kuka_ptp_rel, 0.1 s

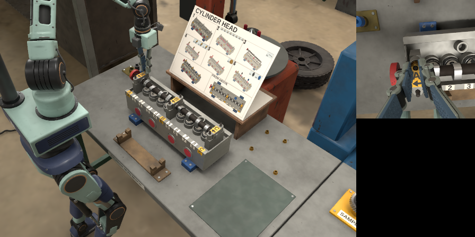R joints -54 35 -64 118 40 52 136, 441 18 215, 0 -1 -100, 21 -98 0, 13. Torso joints 427. Base. Camera -246 -980 1120, 46 53 -71, 75 -66 0

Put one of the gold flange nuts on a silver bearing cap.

PTP_REL {A1 -0.15, A2 -0.02, A3 -0.13, A4 0.10, A5 0.04, A6 -0.07, A7 0.37}
GRIP(28.0)
